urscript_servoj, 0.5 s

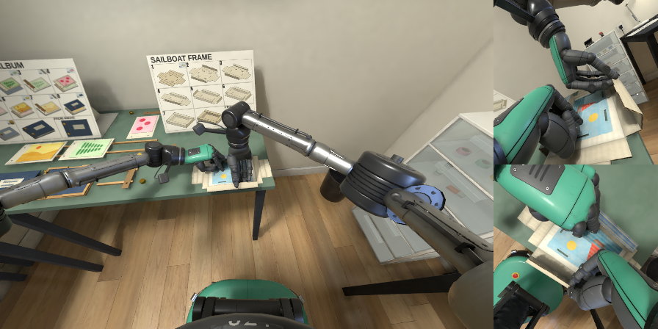R joints 72 8 -71 72 67 -100 53, 446 39 37, -71 -8 -70, 69 8 -72, 0, tips 16 39 123, 20 50 125, 4 51 124, -12 50 121, -28 49 110. L joints 70 52 -89 82 -19 39 83, 525 100 10, 7 -54 -84, -29 80 -53, 0, tips 21 -44 80, 17 -48 124, 6 -44 74, -10 -40 66, -23 -39 59. Torso joints 207. Base. Head 1 41. Camera 154 1 490, 63 1 -77, 1 -100 0
servoj([1.2647, 0.1415, -1.2422, 1.2629, 1.1715, -1.7427, 0.9176]) # right
rq_move(255) # right
set_thumb([0.016, 0.039, 0.123]) # right
set_index([0.020, 0.050, 0.125]) # right
set_middle([0.004, 0.051, 0.124]) # right
set_ring([-0.012, 0.050, 0.121]) # right
set_little([-0.028, 0.049, 0.110]) # right
servoj([1.2171, 0.9015, -1.5500, 1.4297, -0.3373, 0.6816, 1.4447]) # left
rq_move(255) # left
set_thumb([0.021, -0.044, 0.080]) # left
set_index([0.017, -0.048, 0.124]) # left
set_middle([0.006, -0.044, 0.074]) # left
set_ring([-0.010, -0.040, 0.066]) # left
set_little([-0.023, -0.039, 0.059]) # left
set_torso([0.207])
set_base([0.000, 0.000, 0.0000])
set_head([0.0135, 0.7156])

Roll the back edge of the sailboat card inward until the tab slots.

servoj([1.3210, 0.0999, -1.2672, 1.1516, 1.2044, -1.7237, 0.8706]) # right
set_thumb([0.019, 0.065, 0.111]) # right
set_index([0.019, 0.032, 0.115]) # right
set_middle([0.004, 0.048, 0.123]) # right
set_ring([-0.011, 0.044, 0.118]) # right
servoj([1.2054, 0.8869, -1.5567, 1.4056, -0.3405, 0.6837, 1.4369]) # left
set_thumb([0.021, -0.045, 0.080]) # left
set_index([0.018, -0.042, 0.123]) # left
set_middle([0.006, -0.044, 0.075]) # left
set_base([0.000, 0.000, 0.0001])
set_head([0.0146, 0.7158])
